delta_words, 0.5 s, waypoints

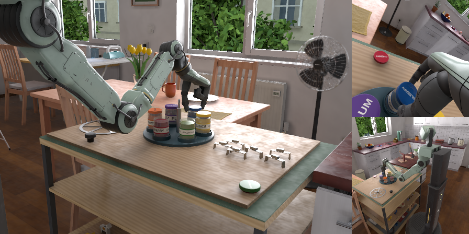R 82 344 1380, 0 100 0, 87 0 49, 35, tips 19 19 149, 20 91 150, 8 54 75, -14 52 67. Base. Camera 457, 0 27 96, 100 -1 0

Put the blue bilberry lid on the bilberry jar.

R down 2 tipaway 0 open 14t500490500i500510500m500498509r501497508 B500500500
